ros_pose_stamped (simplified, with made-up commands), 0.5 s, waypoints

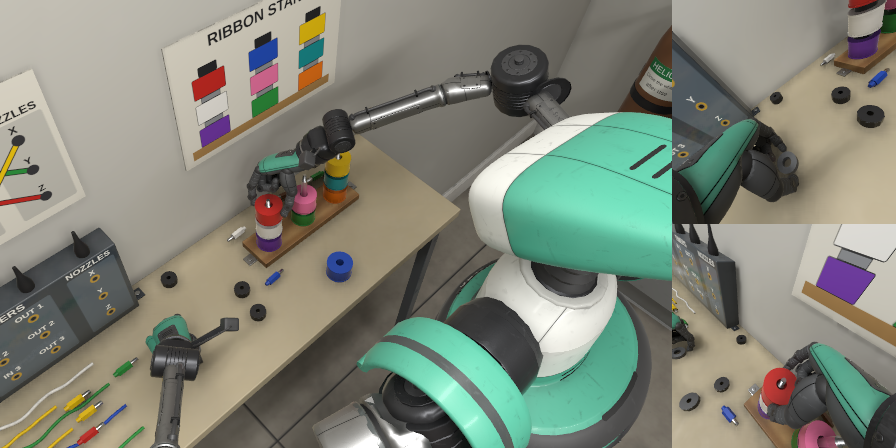R 542 3 142, -14 34 -93, 92 39 0, 34, tips 15 13 124, 15 79 126, 6 45 65, -10 43 57, -22 42 52. L 457 279 14, -4 -17 -98, -98 20 1, 24, tips 15 -20 124, 15 -74 125, 6 -44 74, -10 -40 66, -22 -39 60. Base. Camera -37 484 1081, 39 -46 -80, -71 -70 7
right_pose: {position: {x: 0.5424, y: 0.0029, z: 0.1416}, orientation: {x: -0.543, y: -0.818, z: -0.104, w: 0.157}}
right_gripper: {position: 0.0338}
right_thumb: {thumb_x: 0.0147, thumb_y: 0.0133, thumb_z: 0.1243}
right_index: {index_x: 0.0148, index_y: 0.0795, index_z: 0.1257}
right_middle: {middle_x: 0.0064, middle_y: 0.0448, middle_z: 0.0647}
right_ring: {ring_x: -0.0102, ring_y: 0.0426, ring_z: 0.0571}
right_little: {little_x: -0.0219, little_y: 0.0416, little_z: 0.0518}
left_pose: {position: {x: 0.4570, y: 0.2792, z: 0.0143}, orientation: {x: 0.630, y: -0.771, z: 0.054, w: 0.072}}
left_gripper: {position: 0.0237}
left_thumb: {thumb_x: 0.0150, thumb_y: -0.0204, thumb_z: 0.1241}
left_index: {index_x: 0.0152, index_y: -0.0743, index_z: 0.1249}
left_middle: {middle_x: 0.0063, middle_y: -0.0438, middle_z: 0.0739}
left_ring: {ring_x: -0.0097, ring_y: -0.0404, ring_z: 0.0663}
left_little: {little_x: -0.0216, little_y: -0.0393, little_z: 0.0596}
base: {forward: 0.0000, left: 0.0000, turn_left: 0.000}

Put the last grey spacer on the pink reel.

right_pose: {position: {x: 0.5425, y: 0.0028, z: 0.1417}, orientation: {x: -0.543, y: -0.818, z: -0.103, w: 0.157}}
right_gripper: {position: 0.0374}
right_thumb: {thumb_x: 0.0145, thumb_y: 0.0106, thumb_z: 0.1243}
right_index: {index_x: 0.0148, index_y: 0.0828, index_z: 0.1257}
right_middle: {middle_x: 0.0064, middle_y: 0.0448, middle_z: 0.0648}
right_ring: {ring_x: -0.0104, ring_y: 0.0419, ring_z: 0.0579}
right_little: {little_x: -0.0215, little_y: 0.0416, little_z: 0.0516}
left_pose: {position: {x: 0.4561, y: 0.2794, z: 0.0118}, orientation: {x: 0.630, y: -0.771, z: 0.054, w: 0.073}}
left_gripper: {position: 0.0061}
left_thumb: {thumb_x: 0.0148, thumb_y: -0.0259, thumb_z: 0.1243}
left_index: {index_x: 0.0152, index_y: -0.0679, index_z: 0.1251}
left_middle: {middle_x: 0.0057, middle_y: -0.0439, middle_z: 0.0738}
left_ring: {ring_x: -0.0102, ring_y: -0.0404, ring_z: 0.0662}
left_little: {little_x: -0.0214, little_y: -0.0393, little_z: 0.0599}
base: {forward: 0.0000, left: 0.0001, turn_left: 0.000}
